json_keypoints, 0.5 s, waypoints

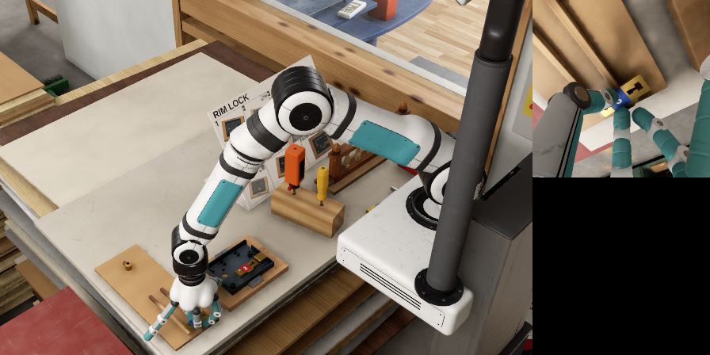R 393 415 35, 0 0 -100, -100 -2 0, 14, tips 0 -19 147, 113 -37 129, 12 16 147, -3 6 149, -113 -37 129. Base. Camera -429 1007 1303, 54 -54 -64, -71 -71 0
{"arm": {"points": [393.3, 415.1, 154.9, 410.3, 415.5, 34.9, 376.1, 414.7, 34.9], "thumb": [0.0, -18.7, 146.9], "index": [113.2, -36.7, 128.9], "middle": [11.9, 16.2, 146.8], "ring": [-3.1, 5.7, 149.4], "little": [-112.6, -36.7, 129.4]}, "base": [0.0, 0.0, 0.000]}

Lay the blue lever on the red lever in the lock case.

{"arm": {"points": [394.6, 419.8, 152.9, 404.6, 419.6, 32.9, 384.6, 419.1, 32.9], "thumb": [0.0, -8.7, 141.9], "index": [102.3, -33.0, 138.2], "middle": [6.9, 9.2, 142.8], "ring": [-0.1, 0.7, 141.4], "little": [-101.3, -33.0, 138.5]}}
